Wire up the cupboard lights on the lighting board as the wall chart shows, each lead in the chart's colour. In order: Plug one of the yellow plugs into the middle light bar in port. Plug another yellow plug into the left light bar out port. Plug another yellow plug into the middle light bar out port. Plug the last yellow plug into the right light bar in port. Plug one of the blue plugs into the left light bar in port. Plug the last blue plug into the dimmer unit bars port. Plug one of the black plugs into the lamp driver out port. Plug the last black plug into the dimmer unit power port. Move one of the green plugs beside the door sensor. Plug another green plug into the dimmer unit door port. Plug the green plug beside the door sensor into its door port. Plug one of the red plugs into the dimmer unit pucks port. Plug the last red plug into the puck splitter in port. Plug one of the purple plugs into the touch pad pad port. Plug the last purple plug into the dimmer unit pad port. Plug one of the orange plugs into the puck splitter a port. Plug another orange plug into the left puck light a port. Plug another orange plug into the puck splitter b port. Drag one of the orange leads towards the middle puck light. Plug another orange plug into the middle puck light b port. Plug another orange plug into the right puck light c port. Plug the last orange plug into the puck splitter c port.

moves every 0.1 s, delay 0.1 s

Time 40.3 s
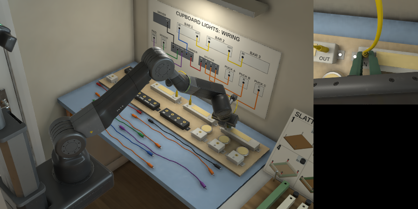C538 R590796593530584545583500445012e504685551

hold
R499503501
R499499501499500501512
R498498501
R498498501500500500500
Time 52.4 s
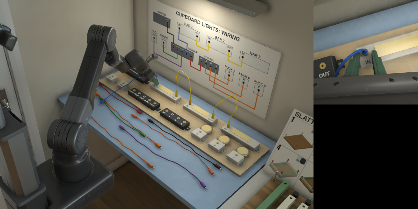C538 R503794679546584529554499416024e446684600

R455478470
R448484467
R448488466499500502500
R456493472495498508500
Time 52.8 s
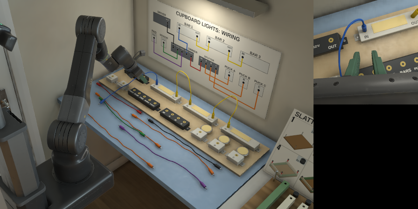C538 R485784668546584529554500416024e436670591

R464496478490495514500
R468499482486493518497
R467501485483491523500
R466503488480489526500
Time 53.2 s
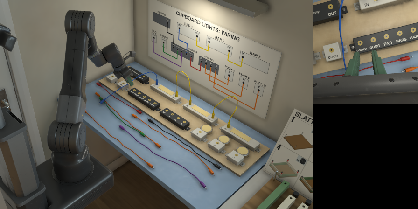C538 R469782658530593521559499419024e429662585

R467506492477488526500
R469508495476488526500
R471511499475488525500
R472514501475489524500
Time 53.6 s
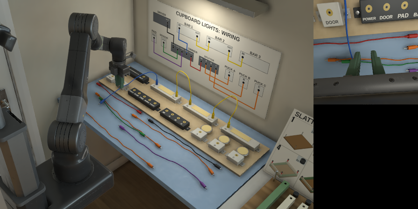C538 R455785654493599491572499431021e432669591

R472517503474489522500
R473518504476490519500
R475517504480492515500
R479514502485494511500
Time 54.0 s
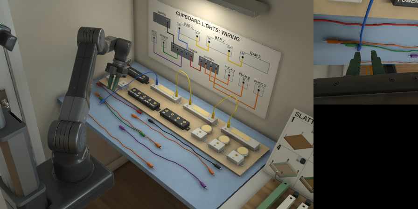C538 R442792656468580450583499445021e434700611

R488508500492497506500
hold
hold
hold
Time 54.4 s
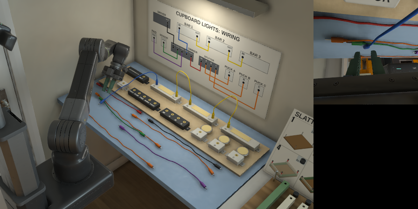C538 R437795656464572441585500448021e433707613

R497502495501506499496
R494504489503513498500
R493505485504516497500
R493506485504517497500
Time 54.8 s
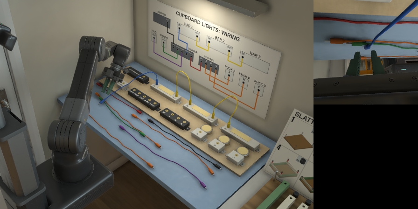C538 R436797654460574446580499440017e434702612

R493508486504516497500
R494510488503513498500
R495510491502507499500
R496509495
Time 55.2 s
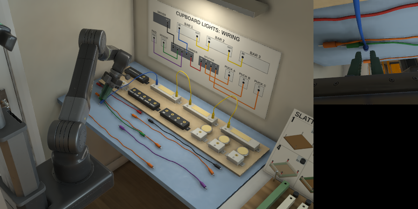C538 R433800649452578459564500424017e436693607

R496506499
R496502502
R496499504
R496499504
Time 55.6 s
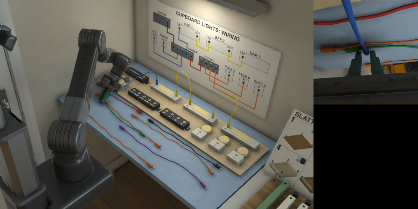C538 R431803648452578461563500422017e435693607

R497501502
R499502500
R500503499
R500503499
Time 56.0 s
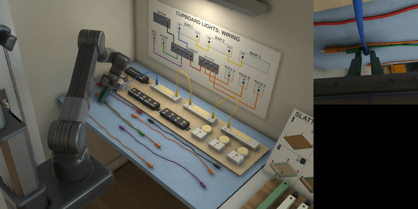C538 R430804650452578461563500423017e434694608

R501503499
hold
R501502499500501499482
hold
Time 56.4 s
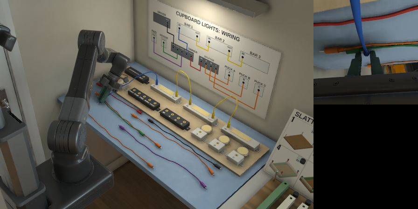C538 R430804650451578461563501423017e435695608

R501502499500500499500
hold
hold
hold
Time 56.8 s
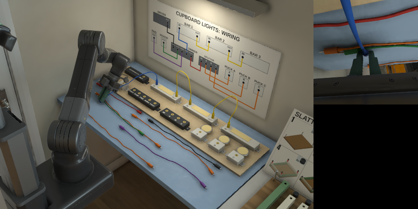C538 R430804650452578461563500422012e434695608

hold
hold
R504491498501500499500
R510480497503501497500
R518469495506504492500
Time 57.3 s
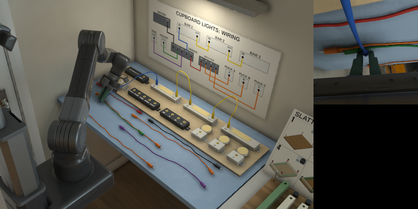C538 R431803650452578461563500422012e435694608

R525466493510507486500
R533470491513510480500
R539476490515512476500
R540482490515512473500
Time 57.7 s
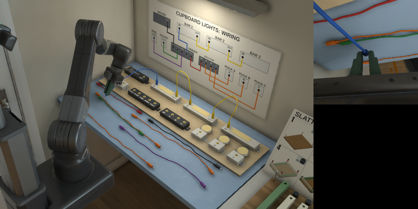C538 R441791648465591477555500416012e435675596

R539486489514513472500
R537489490513513471500
R537491491511513470500
R539493494510512470500
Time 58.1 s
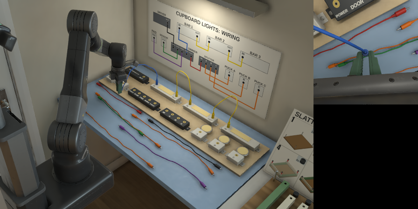C538 R458784643502600500537500407012e431660583

R541496497509512470500
R546500502507511472500
R550505506506509476500
R549509506504506486500
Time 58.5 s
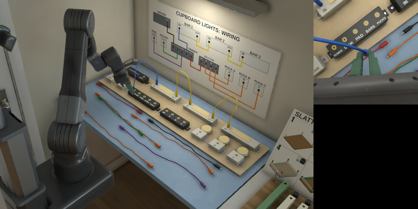C538 R476783642544589508520499402012e431660582

R542510504
R529512502500500498500
R515514501
R505510500
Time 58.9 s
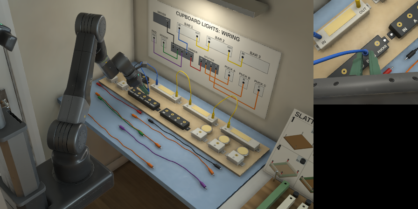C538 R494787645555583508515500401012e439667588

hold
hold
hold
hold
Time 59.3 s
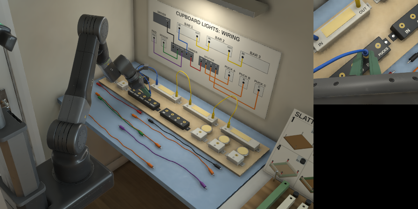C538 R495790645556583508515500401012e441669590

R500502499
R500505499
R500506499501500499500
R500505499
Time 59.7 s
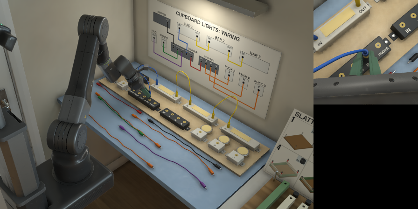C538 R495791645556583508515500401012e441670590

R500504499
R500504499500500501500
R500507499500500503500
R500512499500500505500
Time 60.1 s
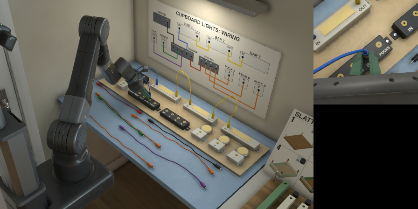C538 R495793645556582509515500401012e441671591

R501512499499500506500
R500509499499500505500
R500509499500500500500
R500509499501500495500
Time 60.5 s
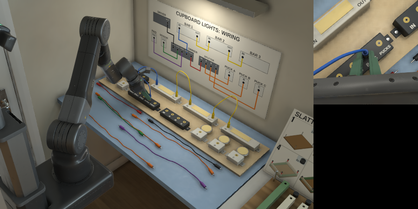C538 R495795645552585508515500401012e442672592

R500509499501500492500
R500506499501500492500
R500505499500500499500
R500504499500500506500
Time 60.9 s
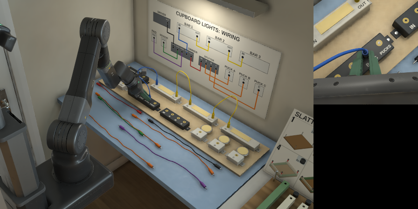C538 R495797645561578509515500401012e442674594

R500504499500499506500
hold
hold
R500502499
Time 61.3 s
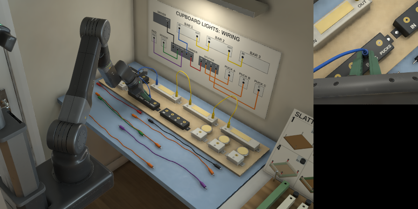C538 R495797645557581509515501401012e442674593

R500500499499500502512
R500499499
hold
hold
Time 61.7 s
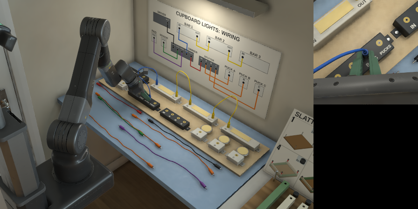C538 R495797645556582508515500401012e442673593

hold
hold
R499497498
R492487498
R482477496
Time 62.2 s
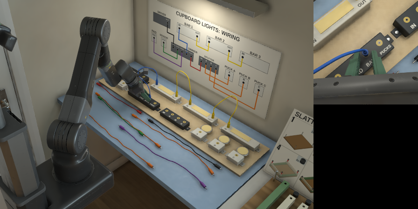C538 R495796645556583508515500401024e442673593

R466478493500501501500
R455484490500503503500
R461491478499510511500
R475496468499516521500
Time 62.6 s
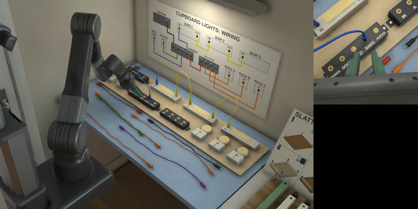C538 R481788643554584508514500401024e433665588

R495499464500519526500
R510501466501520526497
R518502470503520526500
R520502473505520526500
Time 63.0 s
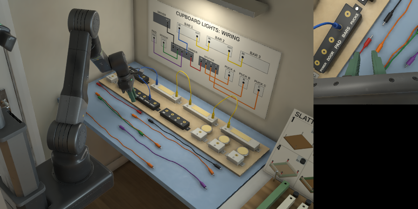C538 R478788627520598497484500401024e440658578

R522502474507519525500
R523502475509519524500
R524503476511520523500
R525505476512520522500
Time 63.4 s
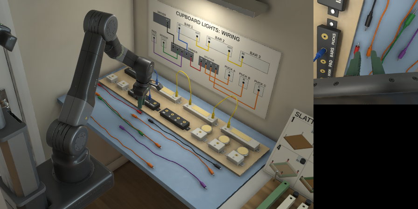C538 R487789618488599506459500409021e453658572

R528508477514519521500
R529510478514517519500
R527512482512514514500
R521512486509510510500
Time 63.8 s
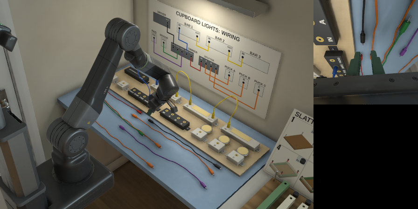C538 R499792608463587532435500424021e474663564

R512507493
hold
R499500500500500500500
hold
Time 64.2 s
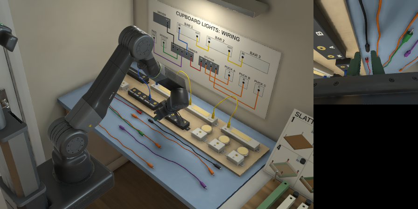C538 R505795605459581542429500430021e483668560

R498501500
R492506505
R485513511
R484516513
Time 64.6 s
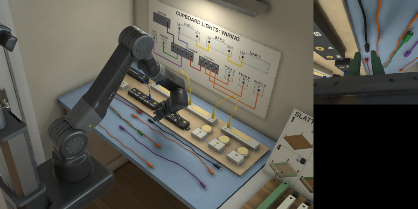C538 R503798606459581542429500430021e483670563

R485517511
R490515507500501500500
R494512504
R497506501
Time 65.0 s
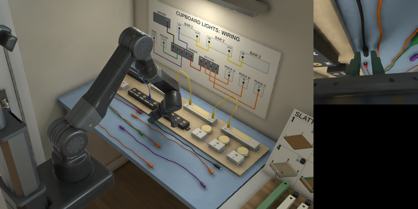C538 R498804611459581542428500430021e483673567

hold
hold
R500499499500500500479
hold
hold
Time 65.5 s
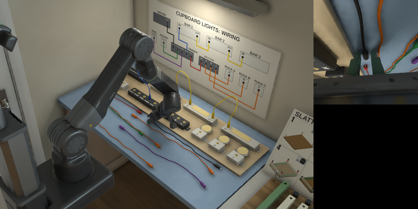C538 R497806611459581542428499430021e484674568

R499500500
hold
hold
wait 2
R490493495
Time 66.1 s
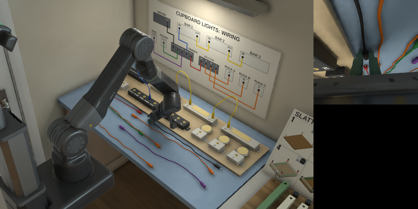C538 R497806611459581542428499430011e484674568

R480487491500499499500
R471479487498497497500
R465475487495493495500
R456473493493489492500
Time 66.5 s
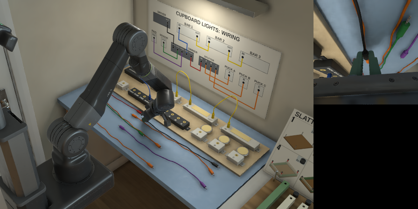C538 R488799607460583539430500428011e478667566

R451473502491485489500
R449475512489482486500
R450479520489481484500
R452482525491480482500
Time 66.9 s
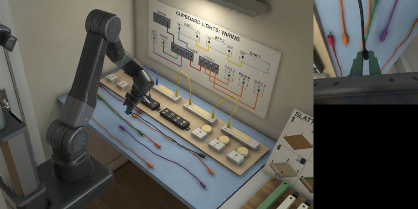C538 R467788609469593518449500414011e454654566

R454483528492479481500
R454484530494479480500
R456485533496479479500
R460486537497478478500
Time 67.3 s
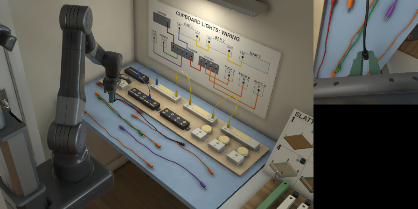C538 R447782622495600501478500402011e430650568

R467487542498477477500
R482488548501477476500
R499490551503477476500
R518493548505476477500
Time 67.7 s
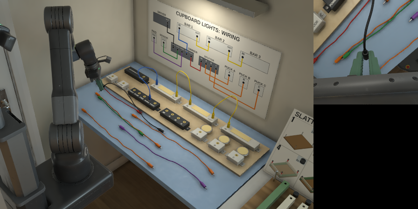C538 R436776642530595504513500401011e413654574

R532495544507476477500
R539497542510477478500
R541499541511477480500
R541501540511479482500
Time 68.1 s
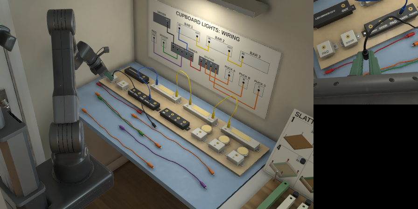C538 R451774664555577532549501413011e415662585

R542502539511481484500
R544503540510484488500
R547504540507488492500
R548506540504493496500
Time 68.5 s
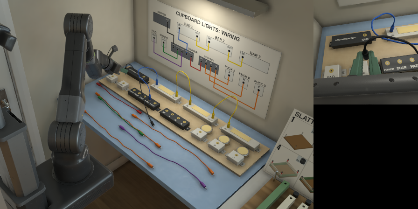C538 R466775680559561553567500426011e426668591

R547508539
R540514533
R531521524501500499500
R520524513
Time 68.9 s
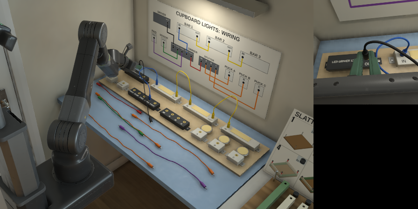C538 R482781697557559557570500429011e438680599

R511523504
R505516499
hold
hold
